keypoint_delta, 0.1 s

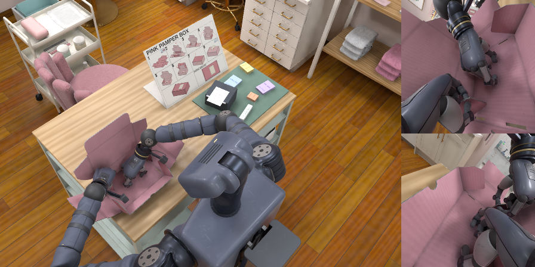R -229 1395 759, -2 100 0, -69 -2 -73, 26, tips 16 19 106, 16 75 107, 6 43 74, -10 40 67, -21 39 60. L -329 1346 717, -19 97 18, -21 14 -97, 0, tips 17 -38 105, 19 -52 108, 7 -45 63, -10 -43 56, -22 -42 51. Base. Camera 2233, 2 81 59, 100 -3 0

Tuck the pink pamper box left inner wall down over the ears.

R501519501507499505501501498t499501502i499504504m500500500r500500501l501499500 L501506504501500500499500500t503487493i503514489m500500500r500500500l500500500 B500500500
